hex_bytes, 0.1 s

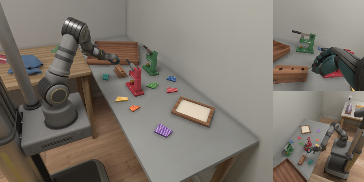R -128 535 1073, 23 84 50, 97 -21 -9, 10, tips 12 26 104, 20 49 105, 6 50 105. Base. Camera 1473, 2 58 81, 100 -3 0

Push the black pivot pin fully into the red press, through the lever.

7AB8237B9795892895FFF800800800800800800800800800800800800
